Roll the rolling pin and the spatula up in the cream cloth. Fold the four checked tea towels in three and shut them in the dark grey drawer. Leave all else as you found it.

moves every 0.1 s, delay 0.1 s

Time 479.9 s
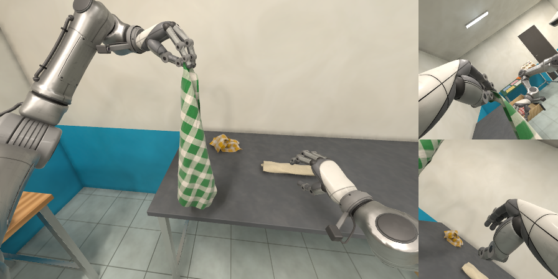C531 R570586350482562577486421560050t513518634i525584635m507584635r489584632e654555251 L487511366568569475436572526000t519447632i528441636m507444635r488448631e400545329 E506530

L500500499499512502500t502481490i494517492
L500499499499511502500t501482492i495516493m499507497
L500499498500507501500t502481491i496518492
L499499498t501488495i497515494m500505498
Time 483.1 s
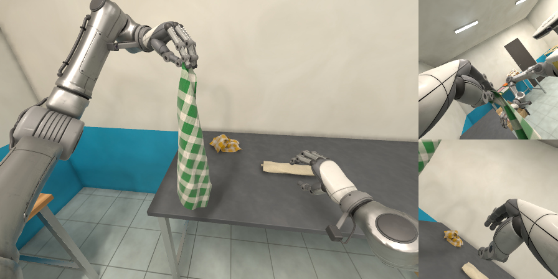C531 R570586350482562577486421560050t513518634i525584635m507584635r489584632e654555251 L487511366561571463440571536000t519448632i527439637m507444635r488448631e411543334 E506530

Lt500493497
Lt500492497
Lt500492497
Lt500492497
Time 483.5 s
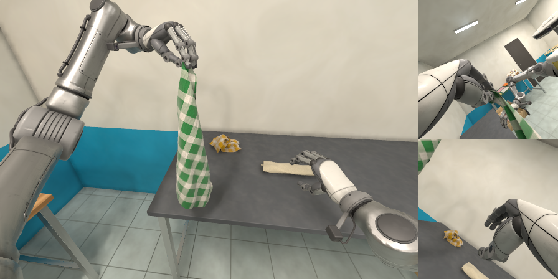C531 R570586350482562577486421560050t513518634i525584635m507584635r489584632e654555251 L487511366561571463440571536000t519448632i527439637m507444635r488448631e411543334 E506530

Lt500492497
Lt500492497
Lt500492497
Lt500492497
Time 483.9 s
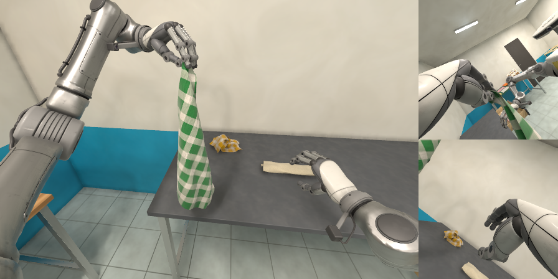C531 R570586350482562577486421560050t513518634i525584635m507584635r489584632e654555251 L487511366561571463440571536000t519448632i527439637m507444635r488448631e411543334 E506530

Lt500492497
Lt500493497
Lt500493497
Lt500493497
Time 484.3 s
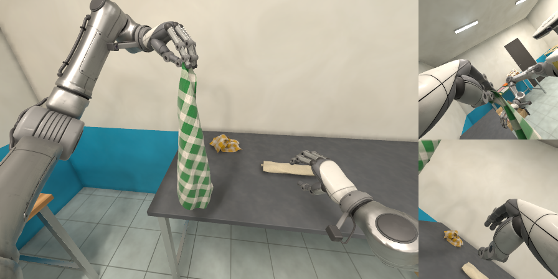C531 R570586350482562577486421560050t513518634i525584635m507584635r489584632e654555251 L487511366561571463440571536000t519448632i527439637m507444635r488448631e411543334 E506530

Lt500492497
R497498502500494500500 Lt500492497
R495497505500487500500 Lt500492497
R493497508500483500500 Lt500492497
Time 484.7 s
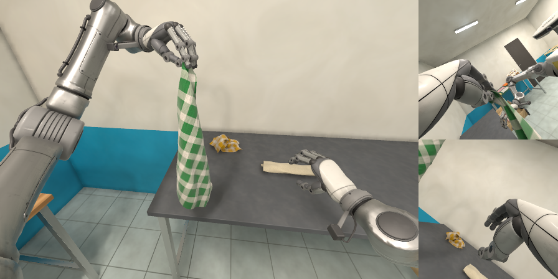C531 R569586351478562576483421559050t513518634i525584635m507584635r489584632e654554251 L487511366561571463440571536000t519448632i527439637m507444635r488448631e411543334 E506530

R492496510500483500500 Lt500492497
R490496511500483499500 Lt500492497
R488495510500483500500e498512510 Lt500492497e503500501
R485500513498487498500e494532516 Lt500492497
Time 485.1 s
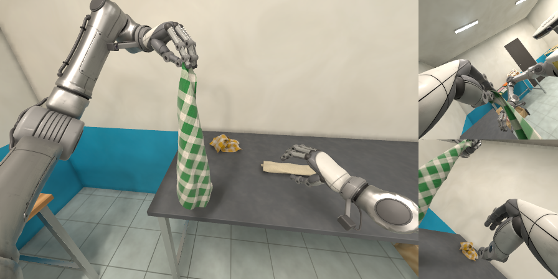C531 R564584355460561568468421552050t513518634i525584635m507584635r489584632e654556250 L487511366561571464440571536000t519448632i527439637m507444635r488448631e411543334 E506530

R483501515497491497500e487578513 Lt500493497
R495498507499493500500e477610499 Lt500493497
R504495501501493502500e475590495 Lt500493497
R503496502501494501500e478554504 Lt500492497
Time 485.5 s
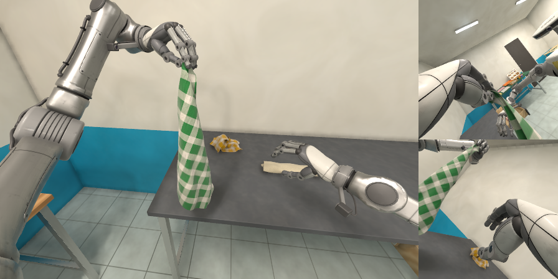C531 R561585360452563560460423549050t513518634i525584635m507584635r489584632e650583253 L487511366561570463440571536000t519448632i527439637m507444635r488448631e411543333 E506530

R493496508501491500500e477536518 Lt500492497
R486496514500487500500e474530530 Lt500492497
R483495518500484500500 Lt500492497
R483494519500483500500 Lt500492497
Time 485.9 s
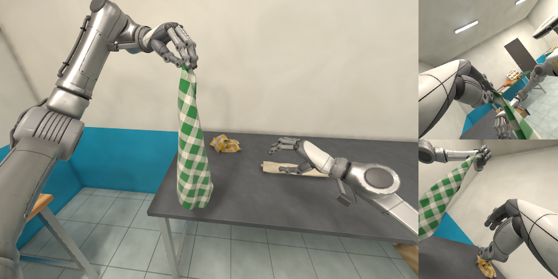C531 R557583364442563552452422542050t513518634i525584635m507584635r489584632e640601259 L487511366561571464440571536000t519448632i527439637m507444635r488448631e411543334 E506530

R484494518500483500500 Lt500492497
R484494517500483500500 Lt500492497
R484494517500483499500 Lt500492497
R485495517500484499500 Lt500493497
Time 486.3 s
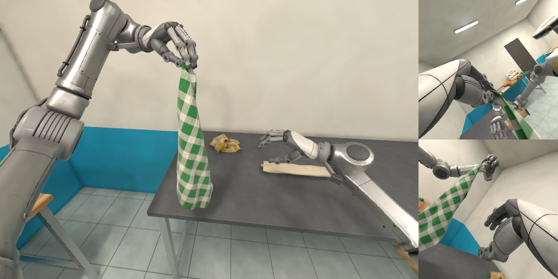C531 R550581372431563535443422528050t513518634i525584635m507584635r489584632e629605276 L487511366561571464440571536000t519448632i527439637m507444635r488448631e411543334 E506530

R486495516499484499500 Lt500493497
R486495515499484499500 Lt500493497
R488495514500484500500 Lt500492497
R489496512500484500500 Lt500492497
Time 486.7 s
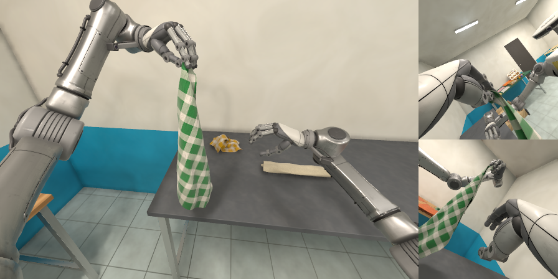C531 R544580378425564516438423513050t513518634i525584635m507584635r489584632e619600292 L487511366561571464440571536000t519448632i527439637m507444635r488448631e411543333 E506530

R490496510500483499500 Lt500492497
R492496508500483499500 Lt500492497
R495497505500487499500 Lt500492497
Lt500492497
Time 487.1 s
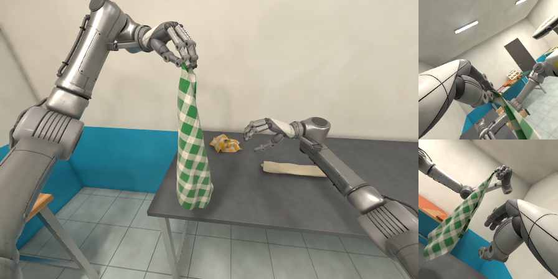C531 R540579382423564497436423497050t513518634i525584635m507584635r489584632e607591306 L487511365561571464440571536000t519448632i527439637m507444635r488448631e411543333 E506530

Lt500492497
R500499498 Lt500492497
Lt500493497
Lt500493497
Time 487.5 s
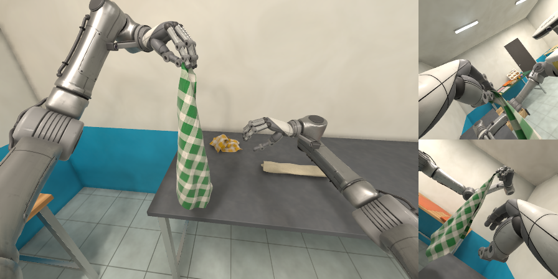C531 R540578382423564495436423495050t513518634i525584635m507584635r489584632e604588309 L487511365561571464440571537000t519448632i527439637m507444635r488448631e411543333 E506530

Lt500493497
Lt500492497
Lt500492497
Lt500492497
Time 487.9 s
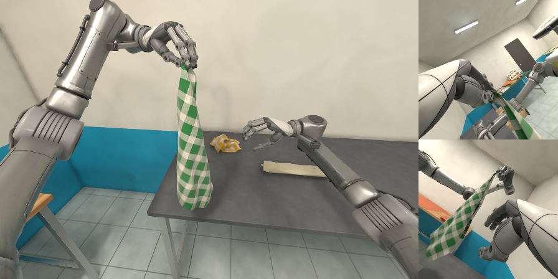C531 R540578382424564495436423496050t513518634i525584635m507584635r489584632e604588309 L487511365561570463440571536000t519448632i527439637m507444635r488448631e411543333 E506530

Lt500492497
Lt500492497
R500499498500499500500 L500499497t500492497
R499498498 L500499495500501500500t500492497
R497498497500498500500 L499499493t500492497
R496498496500498500500 L499499492500501501500t500493497
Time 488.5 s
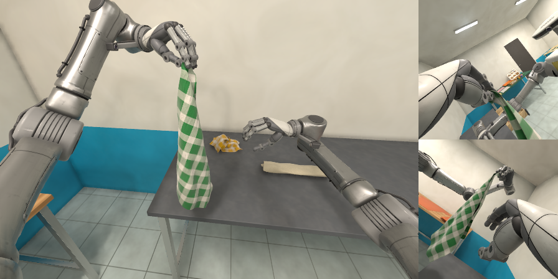C531 R540578382424564494436423495050t513518634i525584635m507584635r489584632e604588309 L487511365561571463440571537000t519448632i527439637m507444635r488448631e411543333 E506530

R495497496500498500500 L499499491501502501500t500493497
R495497496500497500500 L499499489t500493497
R495497495500497500500 L499499488500501500500t500492497
R494497495500498500500 L499499488500501500500t500492497
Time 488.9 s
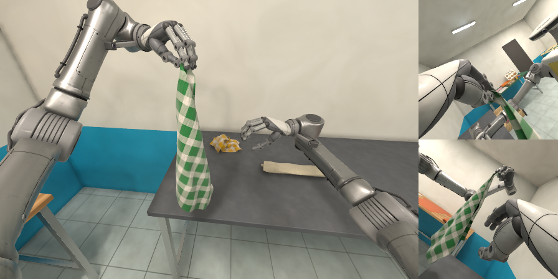C531 R538578381424564491436423493050t513518634i525584635m507584635r489584632e603587310 L486511361559571463440570539000t519448632i527439637m507444635r488448631e410544333 E506530

R493497495500498500500 L499499488500502501500t500492497
R493497495500498500500 L499499487t500492497
R494497494500498500500 L499499486500502500500t500492497e501507501
R493496494500498500500 L499499486t500492497e503511502
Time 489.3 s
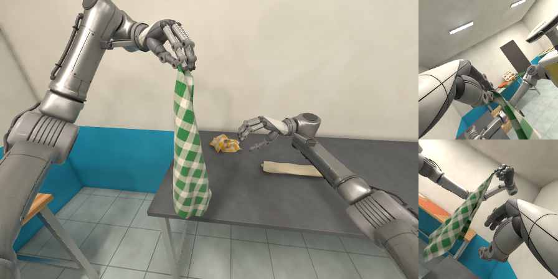C531 R535577379424564489437423491050t513518634i525584635m507584635r489584632e602587311 L486511357558572461440569540000t519448632i527439637m507444635r488448631e407546332 E506530

R493496495500497500500 L499499486501501500500t500492497e502508502
R493497495 L499499486501501501500t500493497e499504500
R493497494500498500500 L498499486500502501500t500493497
R494496494500497500500 L499499486t500493497
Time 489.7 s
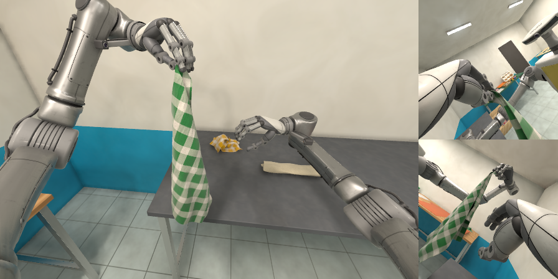C531 R532576377425564486437423489050t513518634i525584635m507584635r489584632e600587311 L485511351557573461441569542000t519448632i527439637m507444635r488448631e407549332 E506530

R494497495 L499499487500502500500t500492497
R494497495500498500500 L499499488t500492497e501504501
R494497495500497500500 L499499488500502501500t500492497e505507502
R495496495 L500499489t500492497e506508503
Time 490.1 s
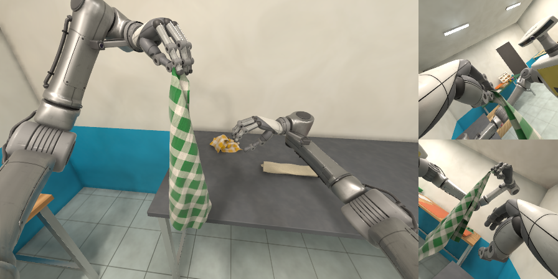C531 R529575376425564484437423487050t513518634i525584635m507584635r489584632e599587312 L485511346555573460441569543000t519448632i527439637m507444635r488448631e405551331 E506530

R495497496500498500500 L500499490501501500500t500492497e505507502
R496498496500498500500 L499499490501501500500t500492497e502505501
R496498496500497500500 L499499491500502501500t500493497
R497498497 L500499493500502501500t500493497
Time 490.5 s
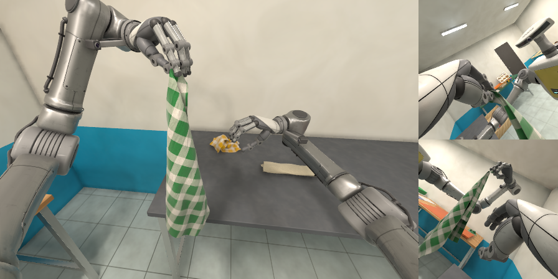C531 R527574374426564481438423484050t513518634i525584635m507584635r489584632e597586313 L484511342554574459441568545000t519448632i527439637m507444635r488448631e406554332 E506530

R498498498500498500500 L501499495t500493497
Lt500492497
Lt500492497
Lt500492497
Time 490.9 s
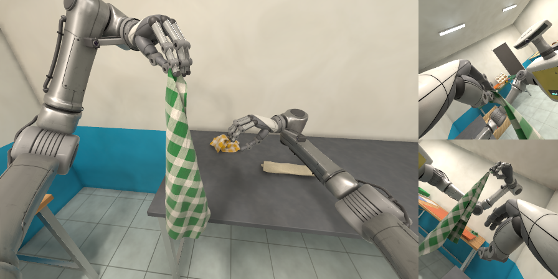C531 R526574374426564479438423483050t513518634i525584635m507584635r489584632e596585314 L484511341553574458442567546000t519448632i527439637m507444635r488448631e406553332 E506530

Lt500492497
Lt500492497
Lt500492497
R501499497 L501499498t500493497
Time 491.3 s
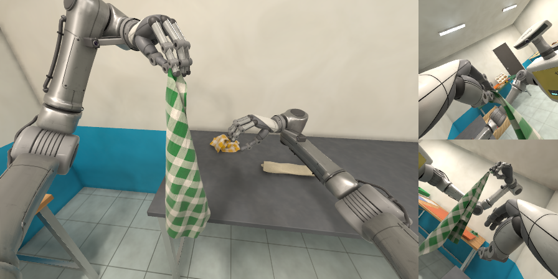C531 R526574374426564479438423483050t513518634i525584635m507584635r489584632e596585314 L484511341553574458442567546000t519448632i527439637m507444635r488448631e406553332 E506530

L502499498t500493497
Lt500493497
Lt500492497
Lt500492497
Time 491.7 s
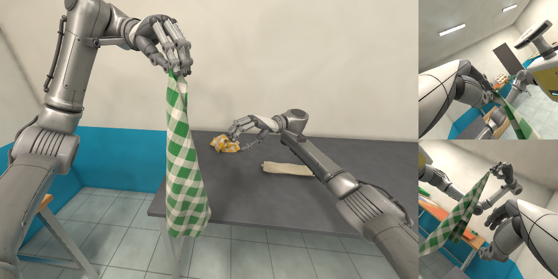C531 R527574374426564479438423483050t513518634i525584635m507584635r489584632e596586314 L485511340553574458442567545000t519448632i527439637m507444635r488448631e406553332 E506530

Lt500492497
Lt500492497
Lt500492497
Lt500492497
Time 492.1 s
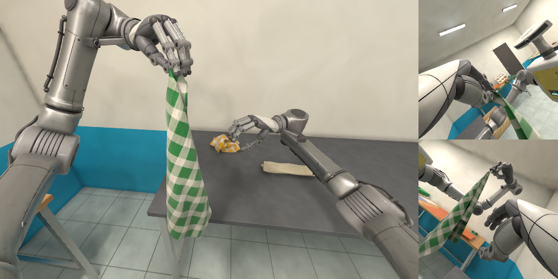C531 R527574374426564479438423483050t513518634i525584635m507584635r489584632e597586314 L485511340553574458442567546000t519448632i527439637m507444635r488448631e406553332 E506530

Lt500493497
Lt500493497
Lt500493497
Lt500492497
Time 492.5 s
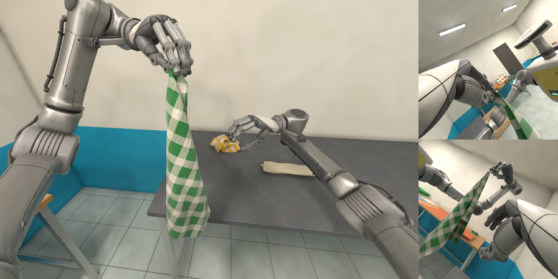C531 R527574374426564479438423483050t513518634i525584635m507584635r489584632e596586314 L485511340553574458442567546000t519448632i527439637m507444635r488448631e406553332 E506530

Lt500492497
Lt500492497
Lt500492497
Lt500492497
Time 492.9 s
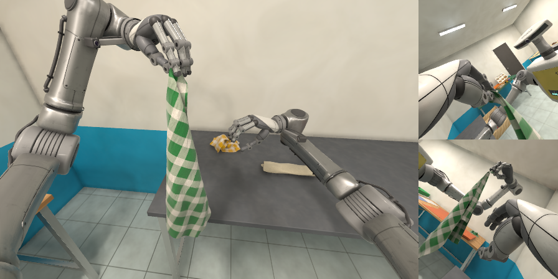C531 R527574374426564479438423483050t513518634i525584635m507584635r489584632e596586314 L485511340553574458442567546000t519448632i527439637m507444635r488448631e406553332 E506530

Lt500492497
Lt500493497
Lt500493497
Lt500493497
Lt500492497
Lt500492497
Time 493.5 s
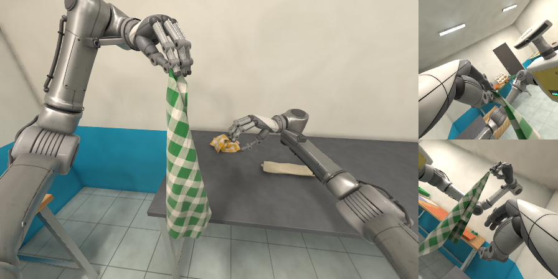C531 R527574374426564479438423483050t513518634i525584635m507584635r489584632e596586314 L485511340553574458442567546000t519448632i527439637m507444635r488448631e406553332 E506530

Lt500492497
Lt500492497
Lt500492497
L500500499t500492497
R501502499501501500500 L500505499t500493497
R502504499501502499500 L500510499501500500500t500493497
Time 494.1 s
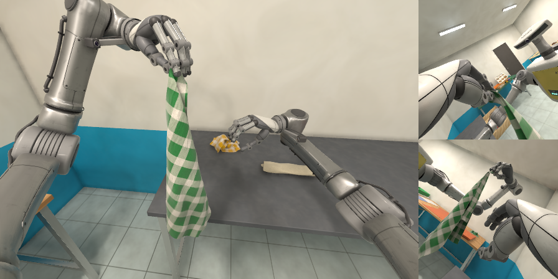C531 R527574374426564479438423483050t513518634i525584635m507584635r489584632e596586314 L484511341553574458442567546000t519448632i527439637m507444635r488448631e406553332 E506530

R503506500500502498500 L501516499t500493497
R503508500500502498500 L501519499501500501500t500492497
R503510501501503498500 L500522500t500492497
R504510501 L500525500t500492497
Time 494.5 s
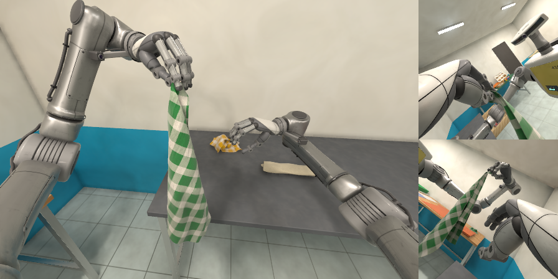C531 R528577374427566482436425484050t513518634i525584635m507584635r489584632e598587313 L485519341552575459441566546000t519448632i527439637m507444635r488448631e405558331 E506530

R504510501500502499500 L500526499t500492497
R504511501500503498500 L500527499501500501500t500492497e495515496
R504512501 L501527500t500493497
R505513501501502498500 L501527500t500491497i496513496
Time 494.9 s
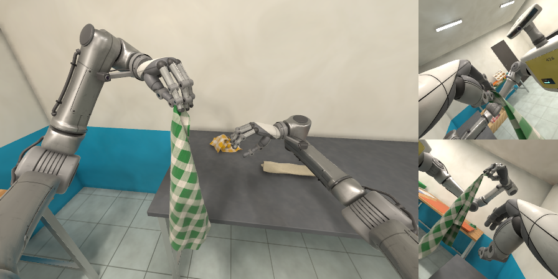C531 R529582376428568485433427487050t513518634i525584635m507584635r489584632e600588311 L485531341552575460441566547000t519448632i527439637m507444635r488448631e403566329 E506530

R504513502501503498500 L501526501t500493497i497512496
R504512502 L500524501500500501500t500492497
R504512502500502499500 L500521501t500492497
R504512502500503498500 L500518502501500501500t500492497
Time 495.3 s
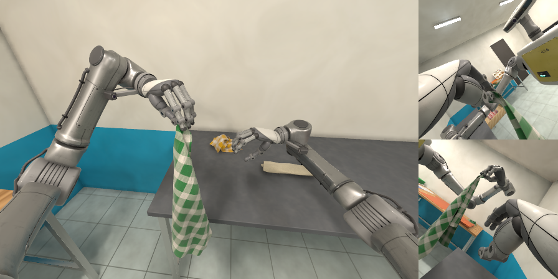C531 R531588377429570487432428488050t513518634i525584635m507584635r489584632e601590310 L485542342551576460440565546000t519448633i527439637m507444636r488448631e401573327 E506530

R504512502501503498500 L501515504t500492497
R504513501501502498500 L502513505501501501500t500492497
R503514502500502499500 L502513509t500492497
R503515503500502499500 L502513513501500501500t500492497
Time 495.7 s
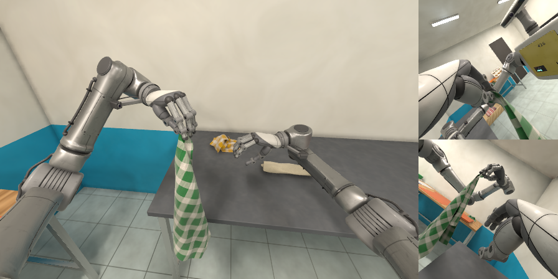C531 R533594379431572490429430490050t513518634i525584635m507584635r489584632e602592309 L485549345550577460440564548000t519448633i527439637m507444636r488448631e402577327 E506530

R503515503501502498500e493505501 L502512515t500492497
R503514503501503498500 L502510517501500501500t500492497
R503513503500503499500 L502509518t500492497
R503513503500502499500 L503507518501500501500t500491496i496513495
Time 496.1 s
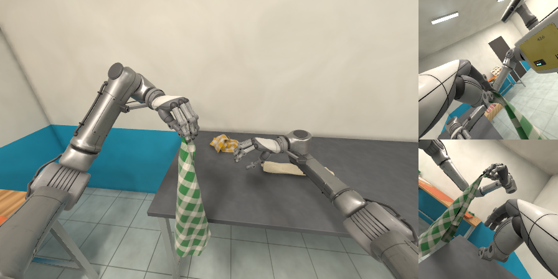C531 R534601381432573493427432493050t513518634i525584635m507584635r489584632e601594308 L486555352550577461439563548000t519448633i527439637m507444636r488448631e405578328 E506530

R502511502500502498500 L502505517501499501500t500492497i497512495e510491507
R501508501500502498500 L502504516501499501500t501489496i497514495m499505498
R500506501501502499500 L502502515502500501500t500492497i497512496m499504498
R500505501501502499500 L502501514t500492497
